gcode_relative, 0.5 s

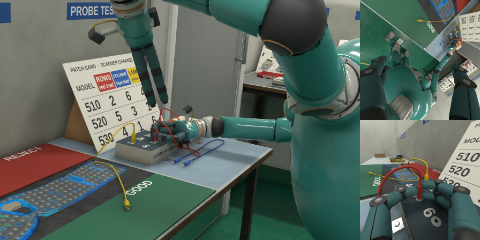R 623 -25 74, 36 93 -2, 93 -36 9, 4, tips 0 -11 129, 12 10 130, -12 10 131. L 306 422 366, 10 -56 -82, 71 -54 45, 126, tips 0 75 145, 12 -74 147, -12 -74 147. Base. Camera -291 1177 542, 55 -79 -27, -81 -58 8

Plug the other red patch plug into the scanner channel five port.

T1 G91 G1 X-1.2 Y-1.5 Z-12.4 A0.0 B0.0 C0.0 S0.0
